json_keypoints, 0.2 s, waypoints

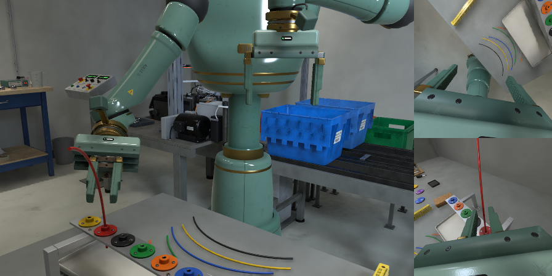R 552 -257 181, 89 15 -43, 22 -97 11, 24. L 409 43 315, 0 0 -100, 0 -100 0, 110. Camera 1086 -68 404, -97 -4 -24, -4 100 0
{"right": {"points": [445.9, -275.3, 232.6, 547.5, -235.4, 178.2, 557.3, -278.3, 183.0]}, "left": {"points": [409.4, 42.8, 435.4, 409.3, -22.1, 315.4, 409.2, 107.9, 315.5]}}

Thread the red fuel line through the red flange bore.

{"right": {"points": [466.9, -262.7, 271.2, 560.0, -228.9, 199.9, 569.8, -271.6, 206.3]}, "left": {"points": [409.6, 42.5, 435.3, 409.6, -22.4, 315.3, 409.5, 107.6, 315.3]}}
